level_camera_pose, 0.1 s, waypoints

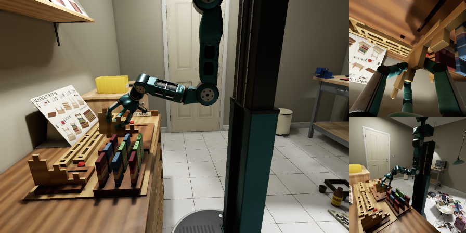R -290 308 851, -66 74 -12, 4 -13 -99, 22, tips 0 -8 152, 22 13 153, -22 12 153. Base. Camera 472, -1 32 95, 100 3 0
R427577463434574488504487401022t500500500i500500500m500500500 B500500500

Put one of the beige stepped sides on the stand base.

R434581464433574490504491401007t500516492i490494496m511493495
